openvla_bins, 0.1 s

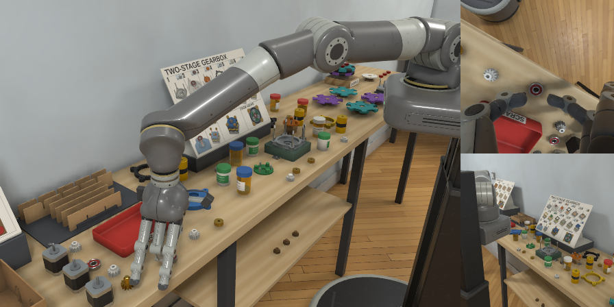R -138 215 947, -1 90 44, -21 43 -88, 34, tips 0 -30 158, 30 123 159, 0 27 160, -30 123 159. Base. Camera 647, 1 -90 -44

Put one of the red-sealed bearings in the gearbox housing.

128 133 131 128 128 128 57 128 128 128 128 128 128 128 128 128 128 128 128 128 128 128
